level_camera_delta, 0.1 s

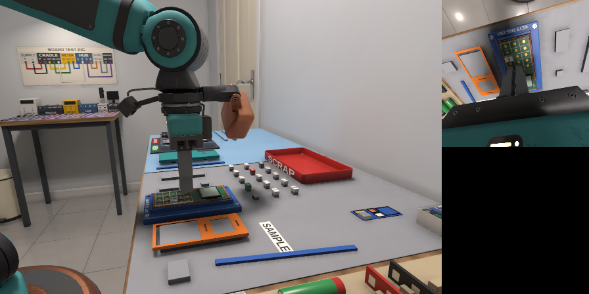R -63 163 411, 0 100 -1, -23 1 97, 5. Camera 211, -1 24 97, 100 2 0

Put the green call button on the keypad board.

R543500529500500500521
